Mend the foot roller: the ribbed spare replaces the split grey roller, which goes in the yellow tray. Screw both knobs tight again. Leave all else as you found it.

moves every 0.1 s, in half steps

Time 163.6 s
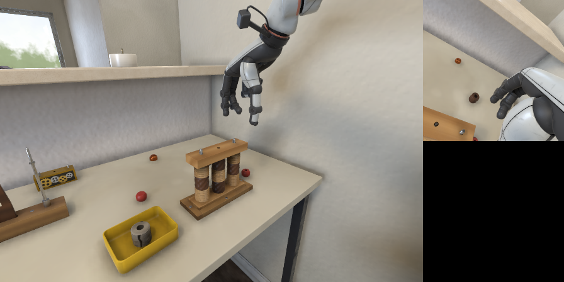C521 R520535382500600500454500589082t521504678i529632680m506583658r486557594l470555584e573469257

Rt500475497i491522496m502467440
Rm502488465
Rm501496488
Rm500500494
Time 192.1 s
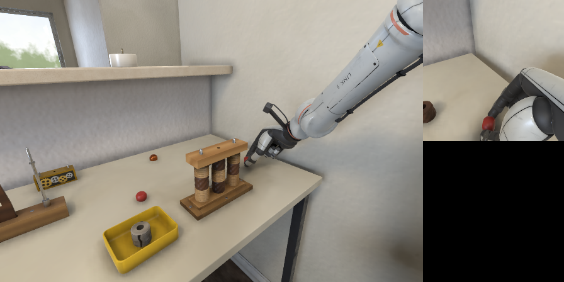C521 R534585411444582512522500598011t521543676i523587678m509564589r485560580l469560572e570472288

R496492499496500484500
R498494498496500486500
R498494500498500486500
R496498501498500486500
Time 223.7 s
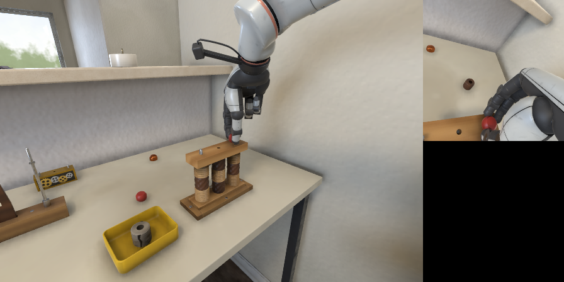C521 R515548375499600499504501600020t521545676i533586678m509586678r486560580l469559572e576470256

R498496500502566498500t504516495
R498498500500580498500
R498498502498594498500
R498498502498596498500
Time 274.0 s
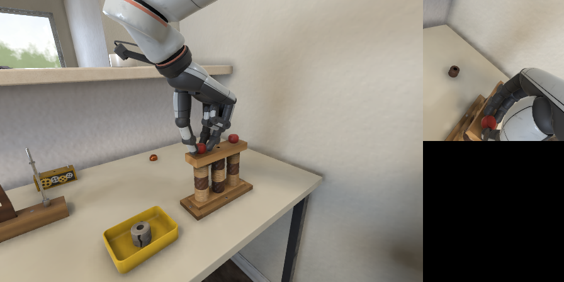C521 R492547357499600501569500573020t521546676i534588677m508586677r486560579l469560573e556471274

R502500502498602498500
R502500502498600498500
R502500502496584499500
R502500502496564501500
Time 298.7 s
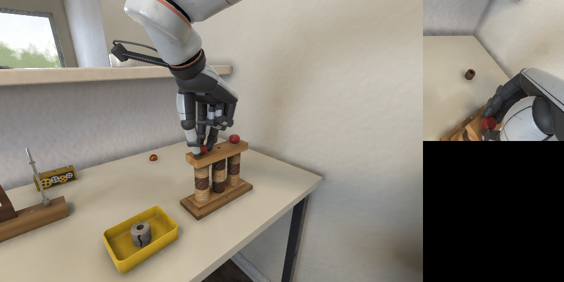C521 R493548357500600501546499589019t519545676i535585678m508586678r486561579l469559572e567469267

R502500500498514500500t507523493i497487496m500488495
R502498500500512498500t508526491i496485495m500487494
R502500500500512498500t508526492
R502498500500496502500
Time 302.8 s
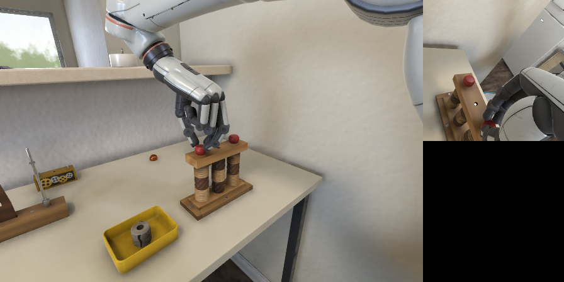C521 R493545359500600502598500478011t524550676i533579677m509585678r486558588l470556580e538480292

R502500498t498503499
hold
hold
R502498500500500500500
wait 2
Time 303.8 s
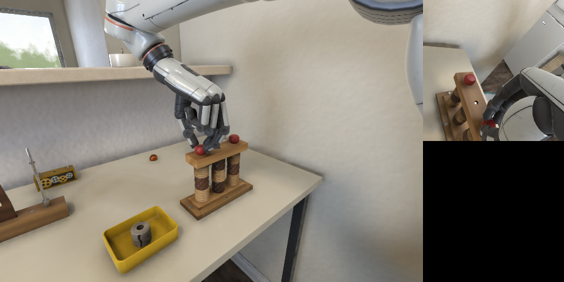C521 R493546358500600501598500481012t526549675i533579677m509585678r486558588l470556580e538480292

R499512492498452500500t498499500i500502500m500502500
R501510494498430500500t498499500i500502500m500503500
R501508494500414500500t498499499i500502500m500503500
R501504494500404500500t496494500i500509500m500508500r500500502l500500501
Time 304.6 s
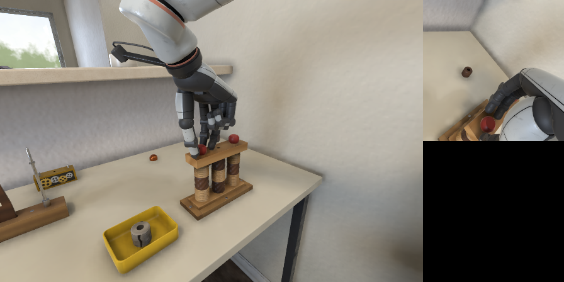C521 R493548357502600498540501592037t520536677i534595678m509595678r486558592l469556583e564469268

R502496498502400504500t501502500i500498500r500499502
R502496500502410504500m500499500
R504494499504426503500
R502496500502438504500
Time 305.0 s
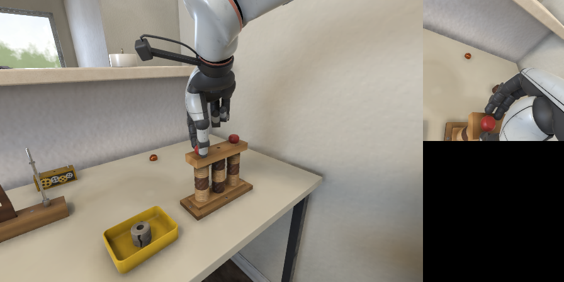C521 R493548357502600499478501598034t521539677i534594678m509594678r486557593l470556585e578470257

R502496500502442504500
R502498502502446504500
R500496502502450504500
R500498502500466502500
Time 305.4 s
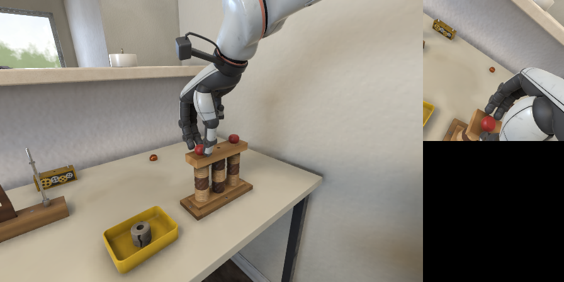C521 R493548357501600500445501584034t521539677i534594678m509594678r486557593l470556585e580470253

R502498502500486502500
hold
R502498500500500502500
hold
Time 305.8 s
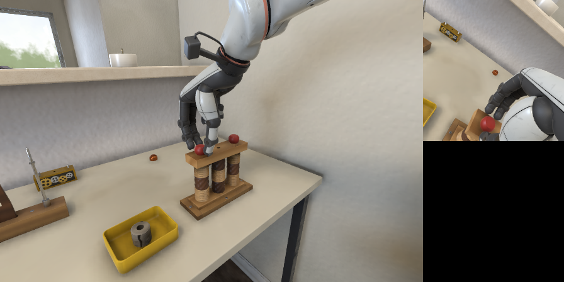C521 R493547357500600500440500580034t521539677i534594678m509594678r486557593l470556585e579470253

Rt500501500i500499500m500499500
Rt500505500i500495500m500495500
R500500500500502500500
Rt500505500i500495500m500495500
R500500498500502500500t499500500i500495500m500495500
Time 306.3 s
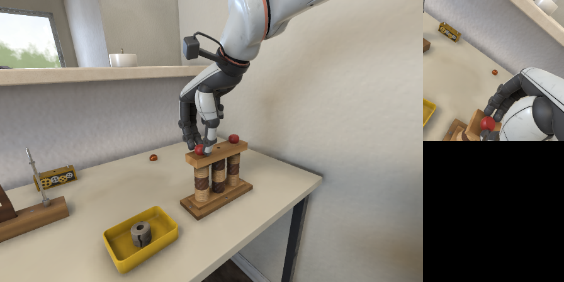C521 R493548357500600500441500581025t521542677i534589678m509589678r486557593l470556585e579470253

R500500498500504500500t500499500i500495500m500495500
Rt500502500i500499500m500499500
R502502500500512500500t502513497i499496498m500496498r499500498l500500498
R502502500500526500500t503523493i498492497m500493496r500500496l500500496
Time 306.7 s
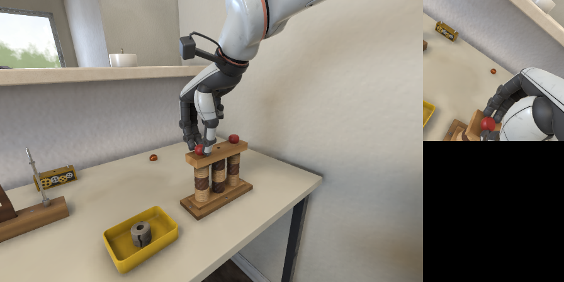C521 R493548357500600500445500584022t521543677i534587678m509587678r486557593l470556584e580470253

R502500498500534500500t503528491i498488496m499489495r500500496l501500496
R500500500500536500500t504526492m499488495r500500496l501501496
R500500502500536500500i498487496m499486494r500500496l501501496
R500502500500536500500r500501496
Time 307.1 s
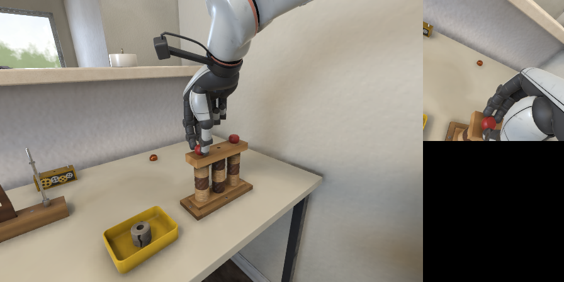C521 R492547357500600500469500595018t518547676i535585678m508586678r486557587l470557579e580470254

R502502500500536498500t507524492r500501496l500501497
R502502502500536498500t509524492r499501496l500501497
R500508502500536498500t509518494i497491497m500491496r499501496l500501497
R500510500500536498500t508512497i498494498m500494498
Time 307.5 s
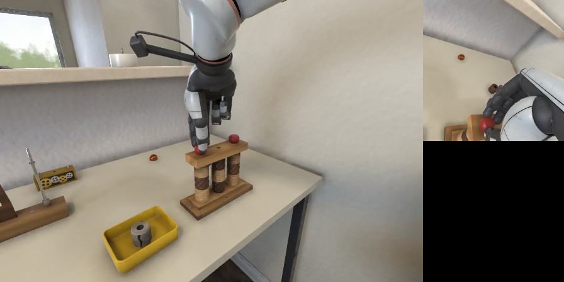C521 R493546357499600501492499600012t518550675i534583677m508584677r486558583l470558575e578470258

R500510500498536498500t508507498i498497499m500496498r500502499
R500512500498536498500t507502500i499500500m501498499r500501502l500500501
R500512500498536498500t506501500i500502500r500500504l501499503
R502512500498536498500m500498499r500499505l501499504
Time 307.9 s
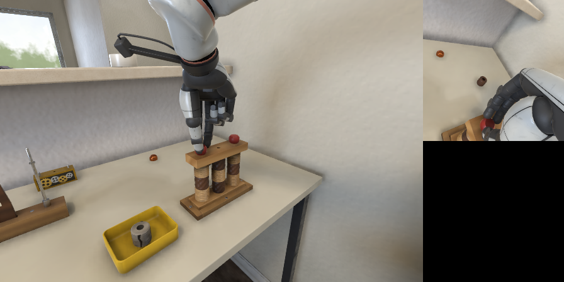C521 R492546357499600501520499598014t520548675i533582677m509585677r486559583l469558575e573469262

R502512500496536499500l501499504
R502510498496536499500m500498500r500500503
R500510498498536498500t501503500
R500510498498536498500i499499500
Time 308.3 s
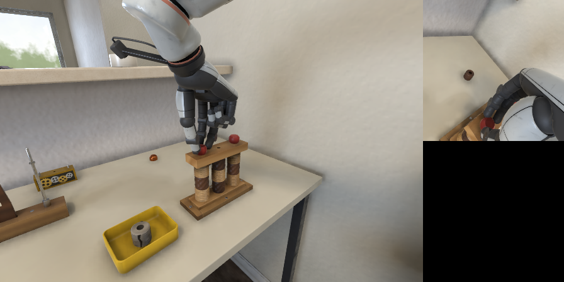C521 R493547357500600501546499589017t523547676i534585677m509585677r486558588l470557579e566469267

R500510500498536498500
R500510500496536499500
R502508498496536499500
R502508498498536500500
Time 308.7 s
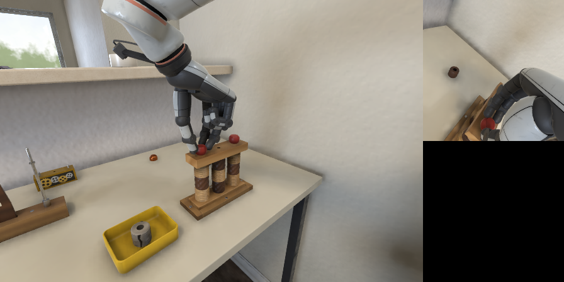C521 R493547357500600501570499571018t522545677i533585677m509585677r486558588l470557579e558470272

R502508498498526500500
hold
hold
Rm500498499
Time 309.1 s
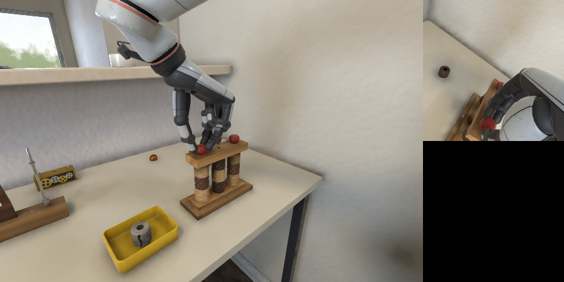C521 R493547357500600501578500562019t521545677i533585677m509585677r486558588l470557579e555471274

R502506498498494498500t501502500i500499500m500499500
R502506498498476498500t500499500i500501500m500501500
R502506498498456500500t500499500
R504504498498430500500t500498500i500502500m500502500
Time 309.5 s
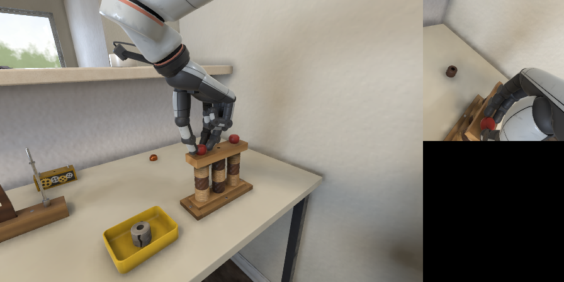C521 R493547357501600500566499575022t521543677i533588678m509586677r486558588l470557579e559470272

R504502499500408500500t500499500i500501500m500503500
R504498498500400502500t500497500i500503500m500504500
R504496498500404502500t500496499i500505500m500506500r500499502l500499502
R502496500502420504500i500505500r500500503
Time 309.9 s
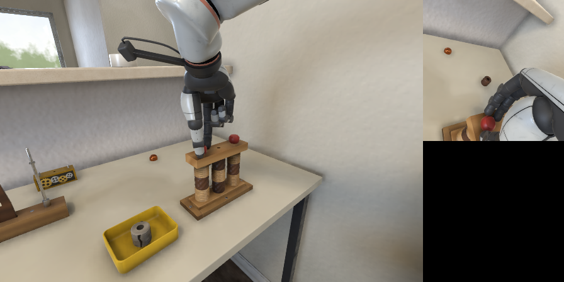C521 R493548357502600499502501600030t521540677i534591678m509591678r486558589l470557580e576469260

R502498500502434504500t500499499r500500503l500500502
R502498500501442504500i500501500r500500503l500500503
R502496500500444502500t500501500
R500496500502448502500r500499502
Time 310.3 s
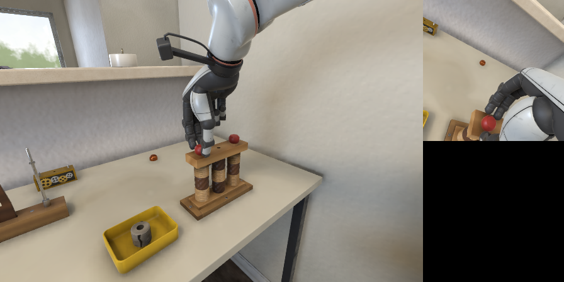C521 R493548357501600499462501592034t521539676i534594678m509594678r486558592l469556583e580470254

R500496500502458504500
R500498502501476504500
hold
hold
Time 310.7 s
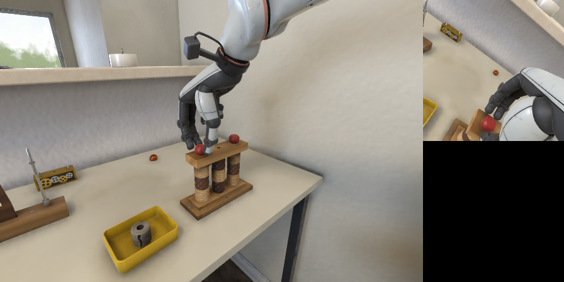C521 R493548357501600500440500580033t521539676i534594678m509594678r486557593l469556584e579470253

R502498500
Rt500503500i500497500m500496500
R500500500500502500500i500496500
R500500500t500503500m500496500
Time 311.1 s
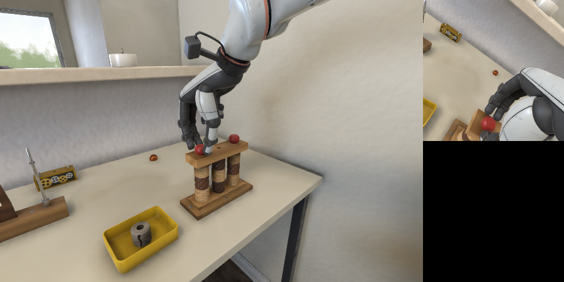C521 R493547357500600500440500580030t521541676i534593678m509592678r486557593l469556584e579470253

R500500500500502500500t500503500i500496500m500496500
R502500500500504500500i500496500m500496500
Rt500498500i500496500m500496500
R502500500500508500500i500496500m500501500
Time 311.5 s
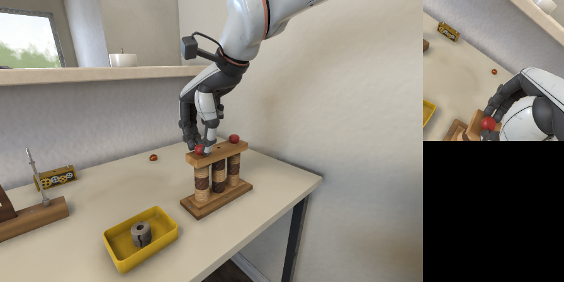C521 R493548357500600500442500581024t521543676i534588678m509588678r486557593l469556584e579470253

R502500500500520500500t500507498i499498499m500497498r500500499
R500500500500532500500t501518496i499494498m499493497r500500496l501500497
R500500500500536500500t502526492i498489496m499488495l501501496
R502500500500536500500t503523493m499488495r500500496
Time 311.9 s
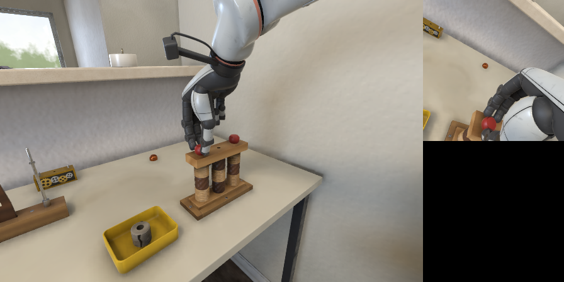C521 R492548357500600500460500592020t520546676i534586677m509587677r486557590l470556581e580470254

R502500500500536500500t505523493i498489496m500487495r500500496l501501497
R502502500500536498500r500500496l501501497
R500504500500536498500t506520494r500501496l500501497
R500506500500536498500t506513496i498494498m499490496r500501496l500501497
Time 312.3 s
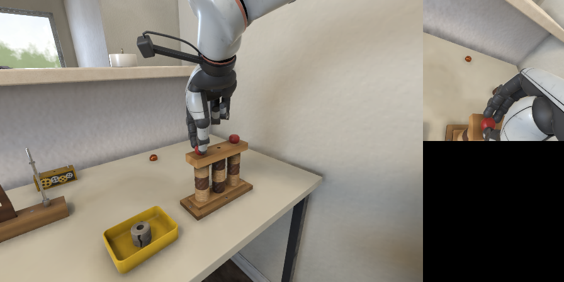C521 R492547357499600501486499599014t519549675i534583676m509586677r486557586l470558577e579470257

R502508500500536498500t505508498i499497499m499493497r499501497l500501497
R502508500498536498500t505503500i500500501m499496499r499502498l500500499
R500510500498536498500t504500500i500503501m500498499r499501501l500499501
R500510500498536498500t504500500r500500503l501498503
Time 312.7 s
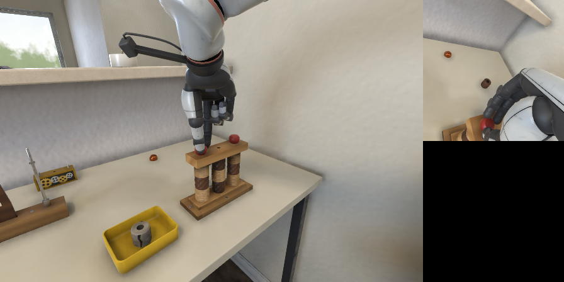C521 R493546357499600501514499599015t520548675i533583677m509584677r486559583l469558576e575469261

R500510500498536498500i500501500m500499500r500500504l501499503
R500508498498536498500m500499500r500500503l501499503
R500508498498536498500t501503500m500500501r500500502
R500508498498536500500
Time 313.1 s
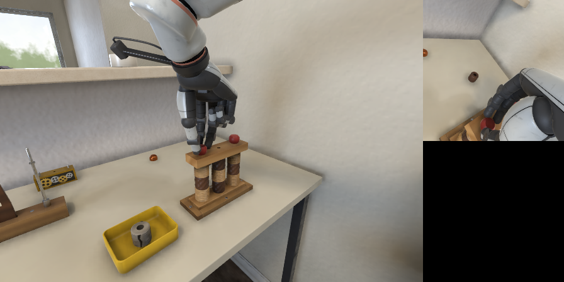C521 R493547357500600501540499592018t522545676i534585677m509585677r486558587l470557579e568469266

R500508498498536500500
R500508498496536499500
R500508498496534499500m500497498r500500501
R500508498498534498500
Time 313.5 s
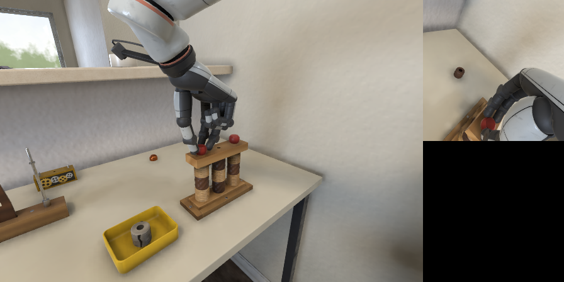C521 R492547357500600501563499577020t521545676i534585677m509587678r486558588l470556580e561470271

R502506498498536498500
R502506498496530501500
R502506498496516501500
hold
